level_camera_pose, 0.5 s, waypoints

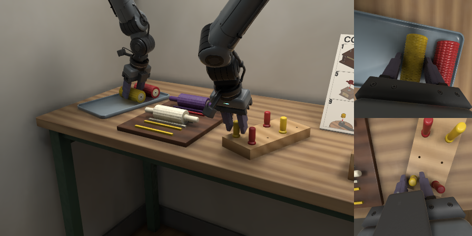R 151 399 982, 23 90 36, 85 0 -53, 31. L -185 423 1418, -27 92 29, 72 0 69, 54. Base. Camera 459, -1 35 94, 100 3 0
R538600496523590536585500447031 L454606604473592529572500569054 B500500500

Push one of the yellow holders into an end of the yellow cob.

R538601496522591536585500447000 L454607605472591530572499569036
